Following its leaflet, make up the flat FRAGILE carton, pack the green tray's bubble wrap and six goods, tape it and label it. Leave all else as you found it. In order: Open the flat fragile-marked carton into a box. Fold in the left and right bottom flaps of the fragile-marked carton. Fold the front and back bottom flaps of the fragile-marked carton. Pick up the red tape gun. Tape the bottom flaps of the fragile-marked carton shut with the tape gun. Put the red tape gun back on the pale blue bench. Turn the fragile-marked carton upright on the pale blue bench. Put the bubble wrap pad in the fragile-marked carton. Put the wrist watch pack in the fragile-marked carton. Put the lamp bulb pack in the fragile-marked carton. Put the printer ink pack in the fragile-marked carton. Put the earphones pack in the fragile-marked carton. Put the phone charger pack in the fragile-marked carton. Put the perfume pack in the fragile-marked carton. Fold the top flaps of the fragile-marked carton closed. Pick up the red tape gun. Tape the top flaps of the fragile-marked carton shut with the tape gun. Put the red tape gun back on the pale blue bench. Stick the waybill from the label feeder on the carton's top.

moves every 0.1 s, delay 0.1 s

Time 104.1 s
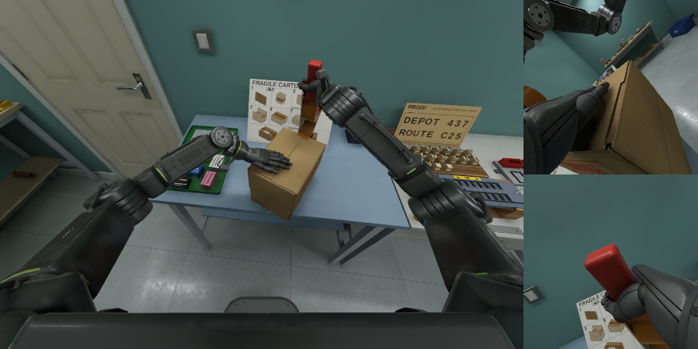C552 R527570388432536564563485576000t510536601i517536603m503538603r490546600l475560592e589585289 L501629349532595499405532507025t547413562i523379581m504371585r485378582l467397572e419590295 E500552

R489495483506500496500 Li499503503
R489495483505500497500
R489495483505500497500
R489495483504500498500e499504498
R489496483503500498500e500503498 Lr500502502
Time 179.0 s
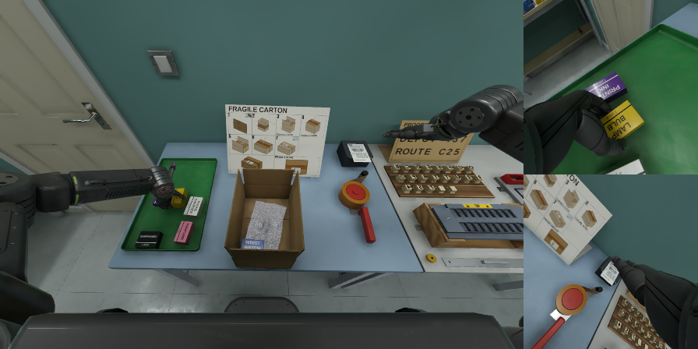C552 R597597339500598483501517598025t547587562i522620581m503629586r485619585l467604570e623551253 L412662342537591520593463498040t513486604i518434605m504433605r489434602l477435592e387566283 E500552

L503446497501502500500
L511433493501506499500
L527432487501514498500r500502500
L543436481502521496500e488474486
L556441477502526495500
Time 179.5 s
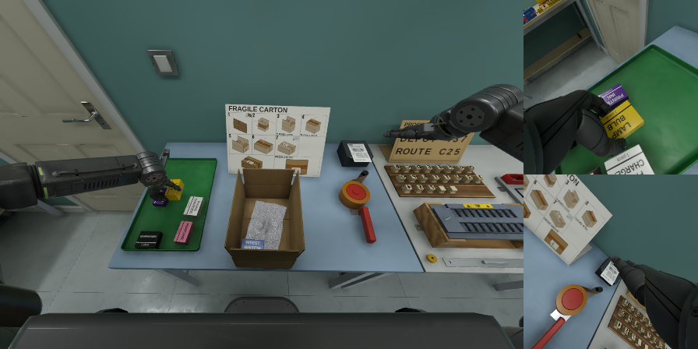C552 R597597339500598483501517598025t547587562i522620581m503629586r485619585l467604570e623551253 L414645341538591519593463494039t514486604i518434605m504434605r489435602l477437592e381557277 E500552

L563444475503529495500
L566446473503531495500
L567448472502532495500
L569453470502534496500e509481512
L570459468501535497500e516480520
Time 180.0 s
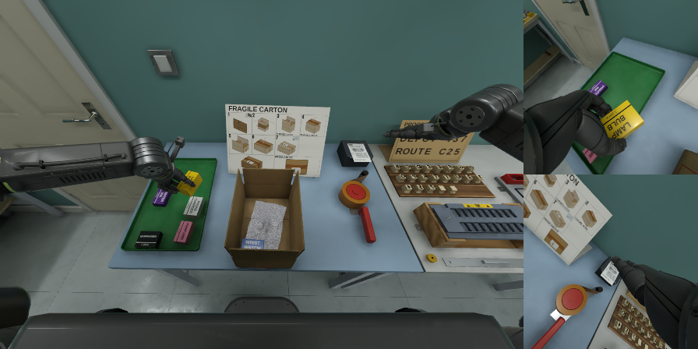C552 R597597339500598483501517598025t547587562i522620581m503629586r485619585l467604570e623551253 L437622332547588507582459461039t514485604i518434605m504434605r489434602l477437592e379549275 E500552

L573467465500536498500e524481528
L575474463500537499500e531483534
L577482460499538501500e541485541
L578489457499540502500e552487545
L579493455499540503500e563489547
